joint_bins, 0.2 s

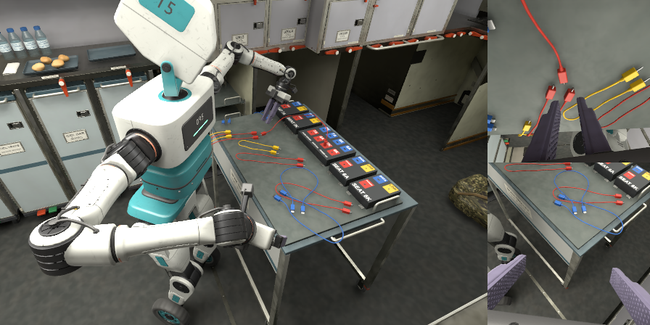R joints 127 72 -123 107 -46 67 120, 429 -228 1068, 6 63 -78, 99 -10 0, 128. L joints 44 99 -69 75 -60 94 28, 211 574 904, -27 -43 -86, 82 -57 3, 26. Torso joints 385. Base. Camera 556 -713 1728, -26 72 -64, 94 35 1

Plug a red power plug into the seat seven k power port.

128 129 128 128 128 128 128 255 123 120 124 119 129 124 125 51 128 128 128 128
